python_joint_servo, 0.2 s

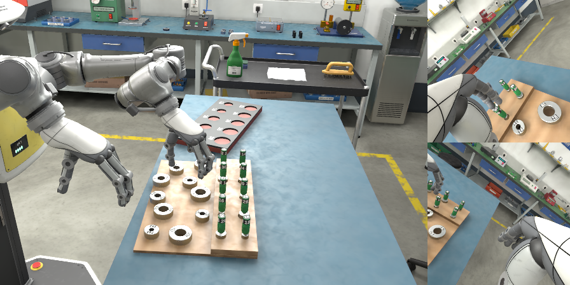R joints 51 93 -15 115 -91 88 -141, 495 -355 261, 0 0 -100, 100 0 0, 104, tips 9 -10 133, 25 112 135, 7 113 135, -11 113 131. L joints 90 34 -70 114 59 -85 80, 610 -79 161, 2 0 -100, -95 32 -1, 77, tips 11 -4 134, 26 -98 136, 7 -98 135, -11 -44 71. Torso joints 589. Base. Camera 795 -954 694, -12 88 -46, 99 15 3
right.servo_j([0.895, 1.627, -0.267, 2.006, -1.591, 1.528, -2.469])
right.gripper.move(0.104)
right.move_thumb(0.009, -0.010, 0.133)
right.move_index(0.025, 0.112, 0.135)
right.move_middle(0.007, 0.113, 0.135)
right.move_ring(-0.011, 0.113, 0.131)
left.servo_j([1.573, 0.597, -1.214, 1.984, 1.025, -1.481, 1.402])
left.gripper.move(0.077)
left.move_thumb(0.011, -0.004, 0.134)
left.move_index(0.026, -0.098, 0.136)
left.move_middle(0.007, -0.098, 0.135)
left.move_ring(-0.011, -0.044, 0.071)
torso.move(0.589)
base.move(0.000, 0.000, 0.000)

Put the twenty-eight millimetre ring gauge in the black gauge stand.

right.servo_j([0.894, 1.628, -0.266, 2.006, -1.590, 1.527, -2.468])
left.servo_j([1.542, 0.500, -1.261, 1.913, 0.938, -1.416, 1.374])
left.gripper.move(0.078)
left.move_ring(-0.010, -0.044, 0.072)
